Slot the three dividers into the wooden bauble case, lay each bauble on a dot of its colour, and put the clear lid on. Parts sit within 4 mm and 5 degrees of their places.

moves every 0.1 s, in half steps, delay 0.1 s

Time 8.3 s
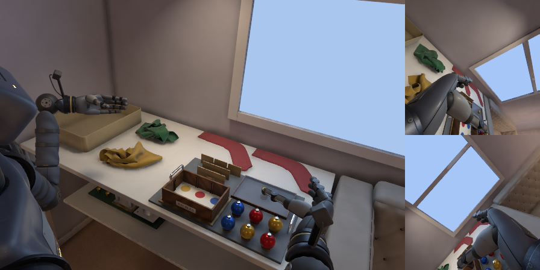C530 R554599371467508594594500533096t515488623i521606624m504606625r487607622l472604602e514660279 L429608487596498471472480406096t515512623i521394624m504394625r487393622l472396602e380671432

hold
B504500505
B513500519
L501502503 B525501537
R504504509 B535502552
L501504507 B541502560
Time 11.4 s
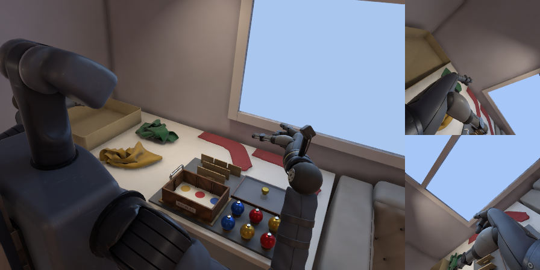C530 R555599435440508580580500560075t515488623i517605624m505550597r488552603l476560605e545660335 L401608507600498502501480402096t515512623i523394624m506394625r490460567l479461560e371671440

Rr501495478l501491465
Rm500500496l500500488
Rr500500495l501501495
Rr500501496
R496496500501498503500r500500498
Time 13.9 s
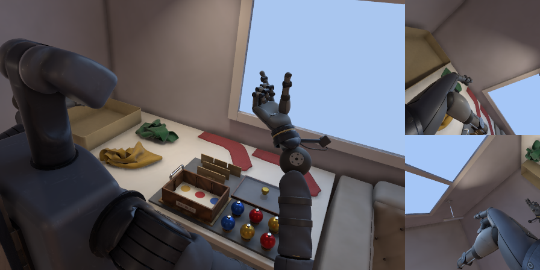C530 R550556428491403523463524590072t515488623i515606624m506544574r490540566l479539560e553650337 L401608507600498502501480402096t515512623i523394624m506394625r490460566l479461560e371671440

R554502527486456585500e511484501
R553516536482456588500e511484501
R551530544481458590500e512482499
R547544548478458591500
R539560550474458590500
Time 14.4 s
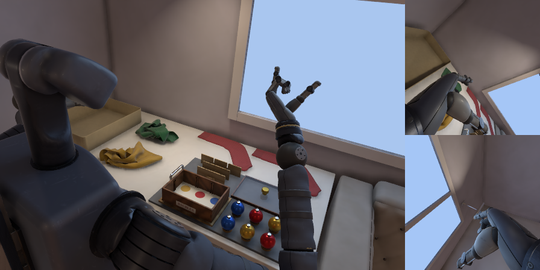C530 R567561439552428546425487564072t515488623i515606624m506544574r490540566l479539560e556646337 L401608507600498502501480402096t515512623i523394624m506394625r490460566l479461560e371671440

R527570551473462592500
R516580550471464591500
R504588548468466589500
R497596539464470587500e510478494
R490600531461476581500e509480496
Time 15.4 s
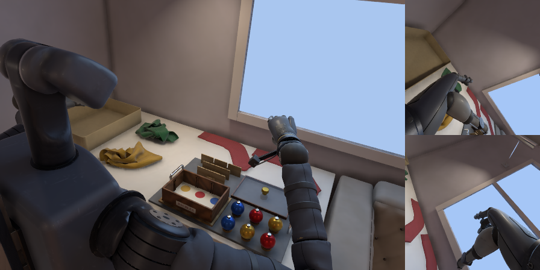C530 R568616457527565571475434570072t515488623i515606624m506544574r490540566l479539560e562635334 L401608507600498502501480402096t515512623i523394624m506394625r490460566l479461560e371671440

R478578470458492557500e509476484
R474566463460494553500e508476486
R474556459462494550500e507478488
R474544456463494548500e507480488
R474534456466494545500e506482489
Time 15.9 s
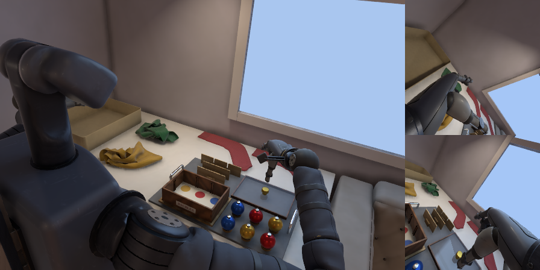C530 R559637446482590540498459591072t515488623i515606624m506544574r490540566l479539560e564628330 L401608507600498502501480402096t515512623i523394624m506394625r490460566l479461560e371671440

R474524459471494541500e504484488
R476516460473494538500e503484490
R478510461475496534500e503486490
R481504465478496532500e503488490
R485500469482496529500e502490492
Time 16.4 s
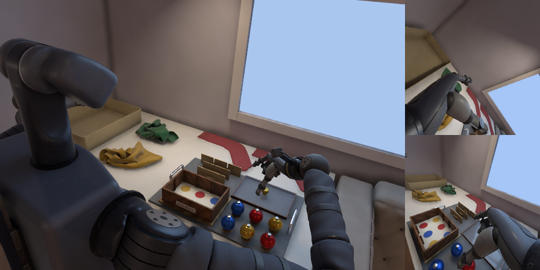C530 R552642435451586517504482598072t515488623i515606624m506544574r490540566l479539560e565624326 L401608507600498502501480402096t515512623i523394624m506394625r490460566l479461560e371671440

R487498473484496525500e501492494
R490496476487496520500e501492494
R493496480491498518500e501492494
R494496486492498514500
R495498488495498509500
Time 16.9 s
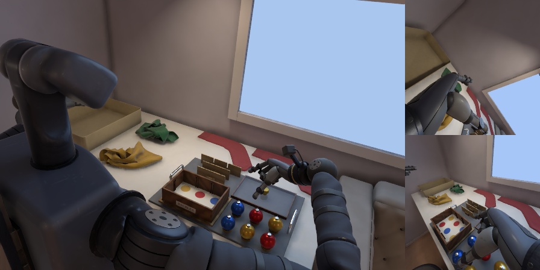C530 R548640426432573504503498600072t515488623i515606624m506544574r490540566l479539560e565621324 L401608507600498502501480402096t515512623i523394624m506394625r490460566l479461560e371671440

R497498494497498505500
hold
hold
hold
R500526500t500506502i500494502 L523508499503504506500t500494501i500510501m500507500
R500550500t500512501i500489501 L548516499505506512500t500488501i500515501m500512500
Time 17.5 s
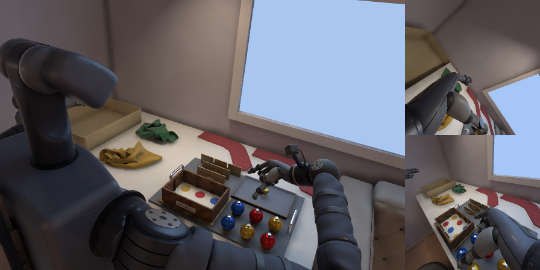C530 R547640425429571502502500600072t515488623i515606624m506544574r490540566l479539560e565621324 L401608507600498502501480402096t515512623i523394624m506394625r490460566l479461560e371671440

R500560500i500488501 L571522499507508517500t500488501i501513500m500512500
R501552498t500510499i500489496 L582524499509510521500t500487500i501511500m500512500
R500532500t500509495i500488489 L585526498510512524500t500488500i500512500m500512500
Rt500511489i500487483 L583528497508512523500t500487500i500513500m500512500
Rt501512484i501489487 L582528499509510521500t500488500i500512500m500512500
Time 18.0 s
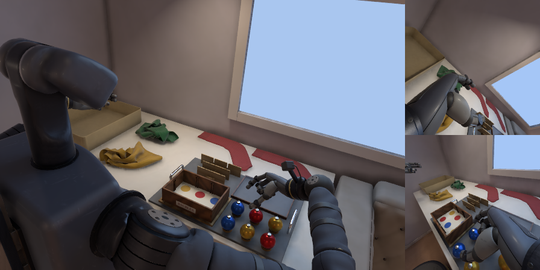C530 R547653425429571502502500600046t515504623i516586621m506544574r490540566l479539560e564626323 L420614507599515494496486401066t515494624i524415625m506412625r490460566l479461560e374671440

Rt501510487i501490493 L584528500511510522500t500489500i500512500m500512500
Rt501512492i501490498 L585526498510510524500t500490500i500512500m500512500e519494519
Rt500510497i501488499 L585526498508510523500t500491500i500512500m500512500
Rt501511499i501490500 L585526498509510521500t500490500i500505500m500512500
Ri501495500 L585528498509510521500t500490500i500505500m500505500
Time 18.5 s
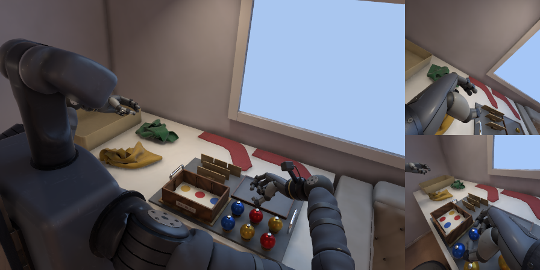C530 R547653425429571502502500600019t517522607i517568608m506544574r490540566l479539560e564626323 L443623506592537486488493401030t515478624i524435626m506431626r490460566l479461560e378670444

Rt501505500i501497500 L585528498508512523500t500500499i500502500
Ri500499500 L585528498508512523500t501494498i499506499m500504498r500500499l500500499
Rt500498499i501494498m500500499r500500499l500500499 L585528498511510522500t500498500i500501500m500503500r500499500l500500499
Rt500499500i500499500m500499500l500500499 L586526496511510522500t500494499i499503499m500503499r500500499
Rt500502499i500498499m500499500 L586526496509510521500t501486496i499506498m500506498r500500497l500500498
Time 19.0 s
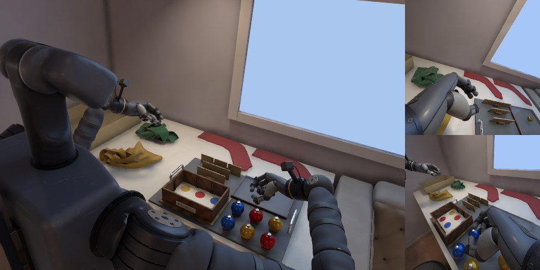C530 R547653425429571502502500600008t518530606i518561608m506544574r490540566l479539560e564626323 L466632506580556481478498403013t516468623i523441625m506439625r490460566l479461559e386665452

Rt501508497i501494497m500500498r500501498l500500498 L586528496509510521500t500500501i500498500m501500500r500500501l500500501
Rt500502500i499500500m500501500r500500501l500500501 L586528496509510521500t500499500i500499500m500501500r500500501l500500501
Rt500503499i500498499m500501499r500500499l501500500 L585528498510510524500t499507503i501495502m500496502
Rt499499502i499504502m500500502r500500501l500500501 L585528498510510524500i501498501m500498501
L588528497509510521500
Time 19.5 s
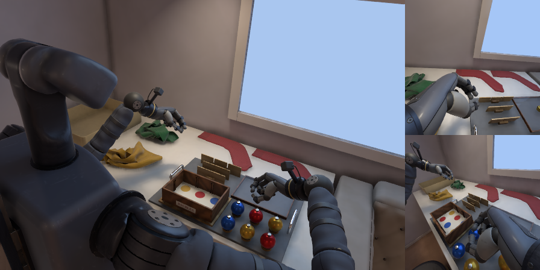C530 R547653425429571502502500600003t518533605i519558606m506544573r490540566l479539559e564626323 L489640505564574479468501405008t515464623i523441625m506441624r490460566l478461559e400659458

Rt500499501l500500501 L589528496509512521500
L586528496509512521500
L586528496509510521500
Ri500501500 L586528496511510522500e562452511
L582536496510510519500e555454507
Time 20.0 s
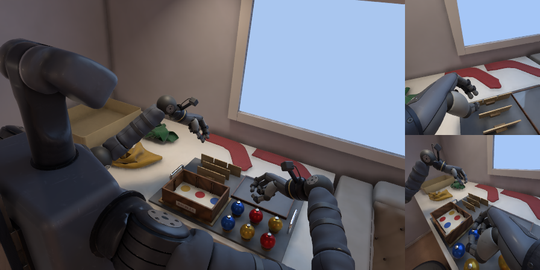C530 R547653425429571502502500600004t518533606i518560608m506543575r490540566l479539560e564626323 L513649504545587480458501409013t515468625i524440626m506439625r490460566l478461559e419650461

L569546499507508517500e555466495
Re502492496 L551556498505506512500e543484487
L533558497505504507500
L517556498
L505550498
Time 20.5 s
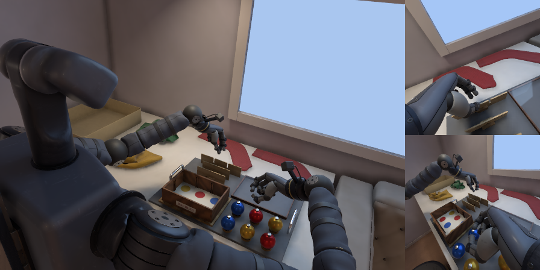C530 R547653425429571502502500600004t518533606i518561608m506543575r490540566l479539560e564625323 L528660504531594483451500413013t515468625i524439626m506439625r490460566l478461559e431642460

L500530500500500500500
hold
hold
hold
L500500500
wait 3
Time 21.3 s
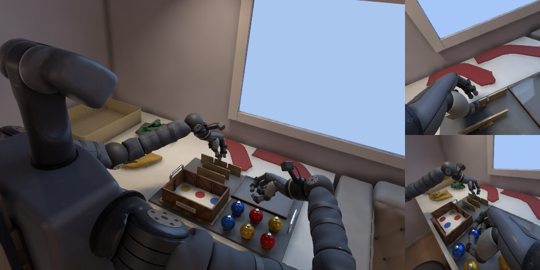C530 R547653425429571502502500600004t518533606i518561608m506543575r490540566l479539560e564625323 L530669504530594483451500413013t515468625i524439626m506439625r490460566l478461559e432645459

L500510500
L501520498
L502526496
L504526497t500494500i500505500m500504500
L501518498t500493500i500506500m500505500
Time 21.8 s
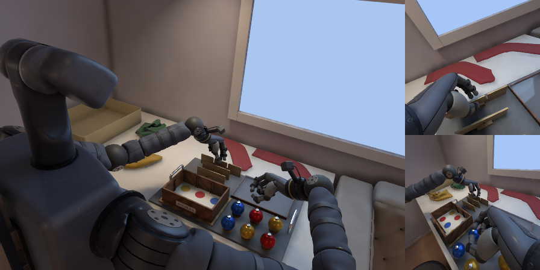C530 R547653425429571502502500600004t518533606i518561608m506543575r490540566l479539560e564625323 L530673504530594483451500413013t515467625i524440626m506440625r490460566l478461559e432646458

L500508500t500493500i500506500m500505500
L499502502t500494500i500507500m500505500
Lt500498500m500505500
Lt500495499i499503499m500501500
Lt501490496i498504497m500502498r500500499l500500499
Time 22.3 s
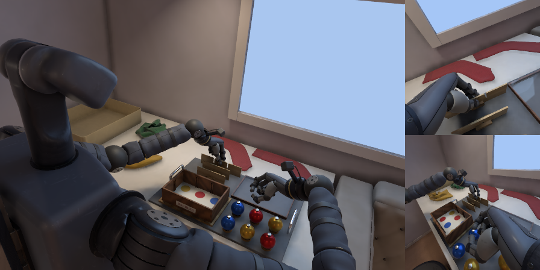C530 R547652425429571502502500600004t518533606i518561608m506543575r490540566l479539560e564625323 L530675503530594483451500413000t515462626i525447627m506447626r490460566l478461559e432647457

L500498500t501484494i498505497m500503497r500500497l501500497
L500478500t502483494i498507497m499505497
L500452500t501485495i498508497r500500497l501499497
L498422499t501486495r500500497l501499498
L496406491l500500498
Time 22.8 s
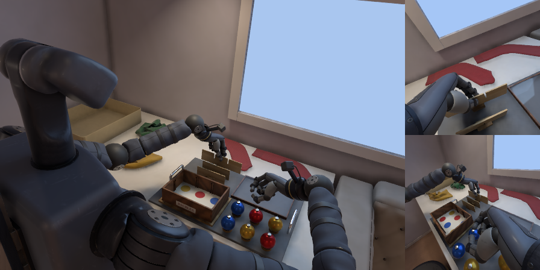C530 R547653425429571502502500600004t518533606i518561608m506543575r490540566l479539560e564625323 L530668504530594483451500413000t515459625i524446626m506446625r490460562l479460556e432645458

L481418460t502486495r500500497l500500498
L461446425e466518509
L449474404501500503500r500499497l500499498e448526513
L444494393e449530506
L444504388e456540492
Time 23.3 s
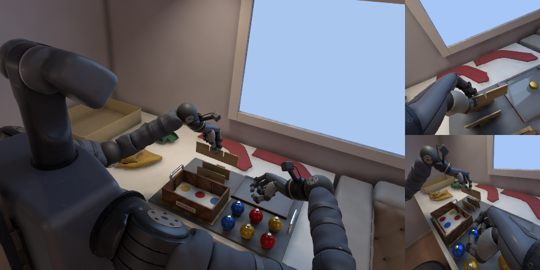C530 R547653425429571502502500600004t518533606i518561608m506543575r490540566l479539560e564625323 L522652487530594485451501413000t514459625i524447626m506446625r490460558l479460553e426645461

L444506388499500502500r500499498l500499498e467540485
L446512394
L450514403
L460514422498502504500r499498499
L471512444
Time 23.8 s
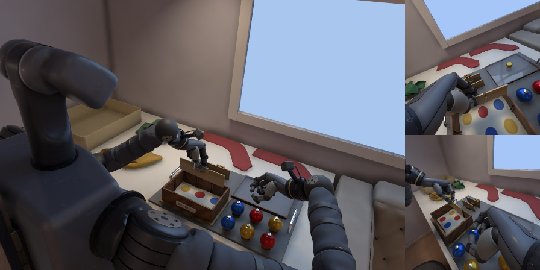C530 R547653425429571502502500600004t518533606i518561608m506543575r490540566l479539560e564625323 L507654459529594485451501413000t514459625i524447626m506446625r490459556l478458551e417656457

L487508470
L496504491
L500500500500500500500
L500500500
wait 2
L499502497504498502500
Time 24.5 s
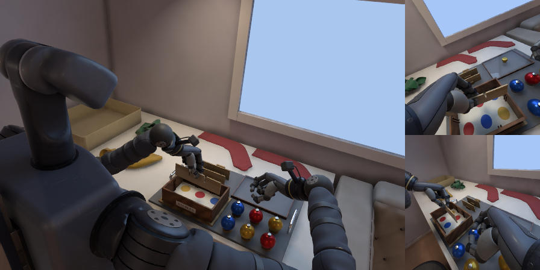C530 R547653425429571502502500600004t518533606i518561608m506543575r490540566l479539560e564625323 L505655453528595484451500413000t514459625i524447626m506446625r490457556l478458551e416658455

L500506496506494501500
L501506494509492500500
L501506494508492502500
L500510496
L501512498502498501500
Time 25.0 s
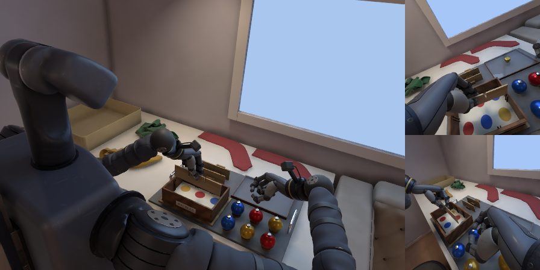C530 R547653425429571502502500600004t518533606i518561608m506543575r490540566l479539560e564625323 L505657452528596491455505411000t514459625i524447626m506445625r490457556l478458551e417659455

L503510499
L504506497
L501506498497500496500
L497508501497500494500
L495516502497502494500
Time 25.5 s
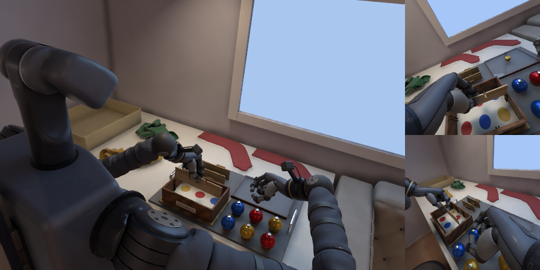C530 R547653425429571502502500600004t518533606i518561608m506543575r490540566l479539560e564625323 L506659452528596491456505410000t514459625i524447626m506446625r490457556l478458551e417660454

L496520503
L497514501
hold
L500500500
hold
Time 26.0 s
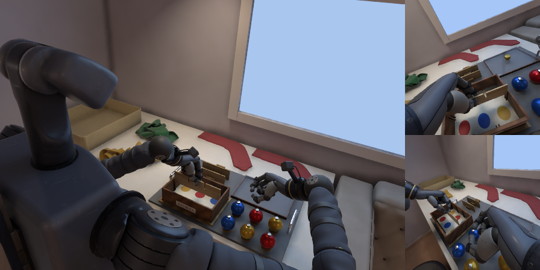C530 R547653425429571502502500600004t518533606i518561608m506543575r490540566l479539560e564625323 L505663452531595490456505410000t514459625i524447626m506445625r490457556l478458551e413662453

hold
L500514500
L500526500
L500534500e482508495
L500536500e481508497
L499534502
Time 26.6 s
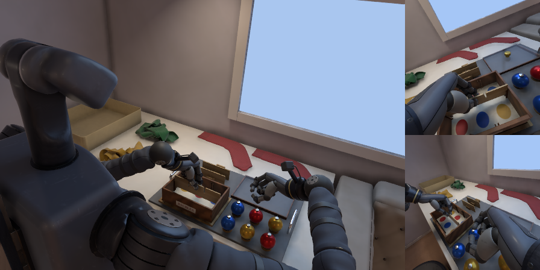C530 R547652425429571502502500600004t518533606i518561608m506543575r490540566l479539560e564625323 L505668452531595490456505410000t514459625i524447626m506445625r490457556l478458551e410664452

L497528501t502490497i498507498m500504498
L500516500t501497499i499502499m500502499
Lt500501500i500499500m500499500
Lt500502500i500498500m500498500
Lt500503500i500496500m500496500
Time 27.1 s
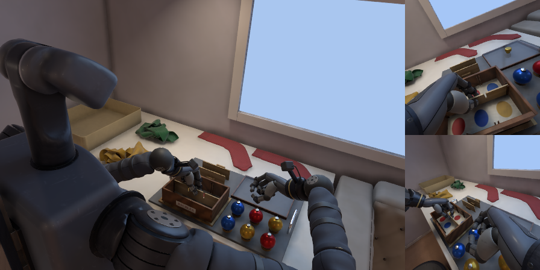C530 R547652425429571502502500600004t518533606i518561608m506543575r490540566l479539560e564625323 L505673453531595490456505410001t514461625i524445626m506444625r490457556l478458551e408665451

Lt500504500i500496500m500496500
Lt500506499i500494499m500495500r500502504l500501504
Lm500498500r500501504l500501503
Li500498500r500502507l501502506
Lt501501500r500500504l500501503
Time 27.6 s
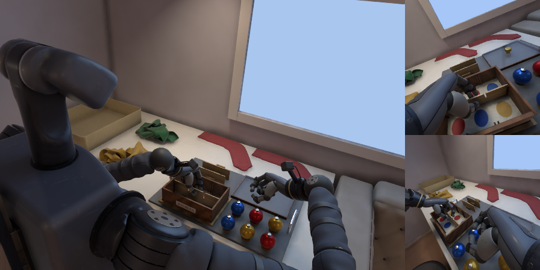C530 R547653425429571502502500600004t518533606i518561608m506543575r490540566l479539560e564625323 L505673453531595490456505410013t514467624i524439625m506439625r490458559l478459554e408665451

Lr500500503l500500503
Lr500500502l500500502
Lr500500502
Lr500500502
Ll501500501
L500496500r500501501
L500478500r500501501
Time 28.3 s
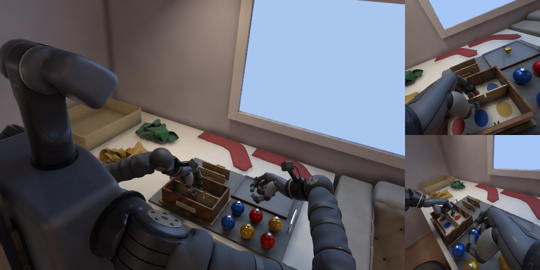C530 R547653425429571502502500600004t518533606i518561608m506543575r490540566l479539560e564625323 L505673453531595490456505410013t515468624i524439626m506439625r490459565l478460559e408665451

L502460505499500502500
L510458533502502508500
L519468562505502516500
L528480588506504522500
L533494599509504525500e539442537
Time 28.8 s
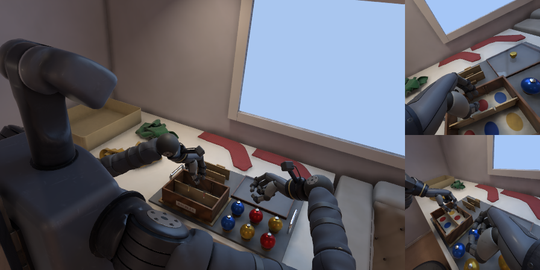C530 R547652425429571502502500600004t518533606i518561608m506543575r490540566l479539560e564625323 L507665460525596491455504411013t515468624i524439626m506440625r490460566l479460559e414660455

L531508598508504523500e534446530
L525518588506504519500
L519524567505502512500
L513524543503502506500
L506516519
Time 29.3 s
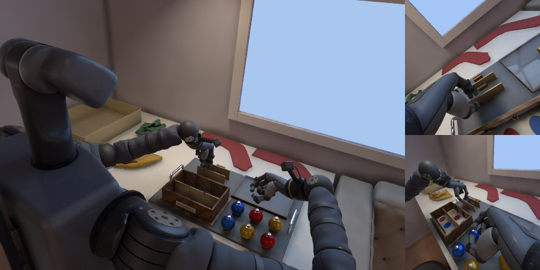C530 R547653425429571502502500600004t518533606i518561608m506543575r490540566l479539560e564625323 L514668485505600496451499413013t515468624i524439626m506439625r490460566l479460559e423648461

hold
hold
L499500502
hold
L500500500
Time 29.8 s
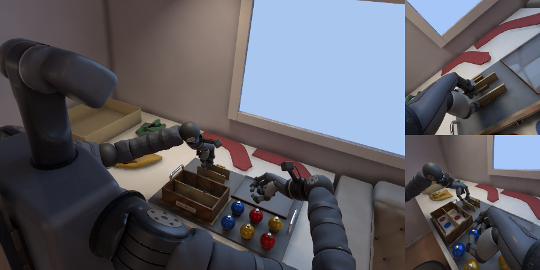C530 R547653425429571502502500600004t518533606i518561608m506543575r490540566l479539560e564625323 L514670486505600497451499413013t515468624i524439626m506440625r490460566l479460559e423647461

hold
hold
L500518500502500501500
L500532500t500496500i500506499m500504500
L500528500m500505500
L499512502t500496500i500506500
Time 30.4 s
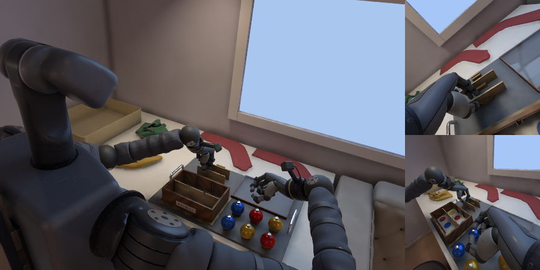C530 R547653425429571502502500600004t518533606i518561608m506543575r490540566l479539560e564625323 L514674486504600497451500413009t515466624i524442625m506441625r490460566l479460559e423649461

Lt500496500i500504500m500505500
Lt500496500i500505500m500505500
Lt500496500m500505500
Lt500497499i499502499m500501499
Lt501492497i498503498m500502498r500500498l500500499
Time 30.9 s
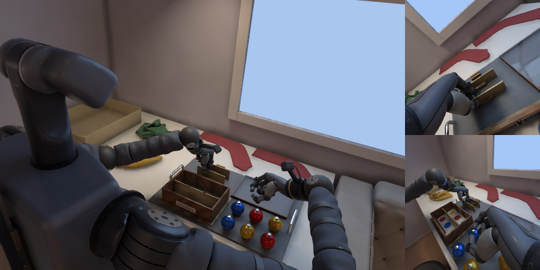C530 R547653425429571502502500600004t518533606i518561608m506543575r490540566l479539560e564625323 L514675487504600498451500413000t515463625i525448626m506447626r490460566l479460559e422649460

Lt501487495i498505498m500504497r500500497l500500497
Li498506498m500505497
Li499507497m500506497r500500497
Lr500500497l501499498
Ll501499498
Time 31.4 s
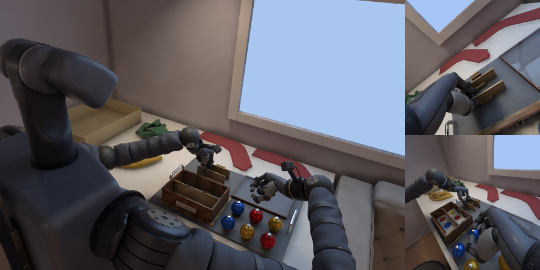C530 R547653425429571502502500600004t518533606i518561608m506543575r490540566l479539560e564625323 L514675487504600497451500413000t515461624i524448625m507447625r490460562l478460556e422649460

Li498506498r500500497l501499498
L500496500
L499478497r500499497l500500498
L501454498
L500426500r500499498l500500498
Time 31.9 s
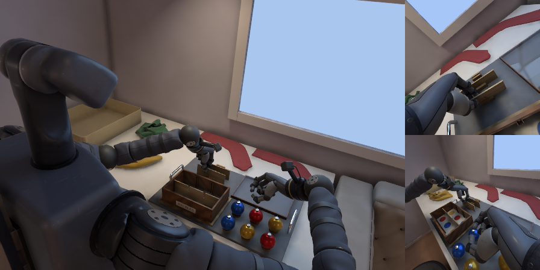C530 R547653425429571502502500600004t518533606i518561608m506543575r490540566l479539560e564625323 L514673486504600497451500413000t515461624i524447625m507447625r490460559l479459553e422649461

L499408497500502500500
L500414487500518500500e508460523
L503432474500538500500r500499499l500499499
L501462469502550501500
L501484464502554501500
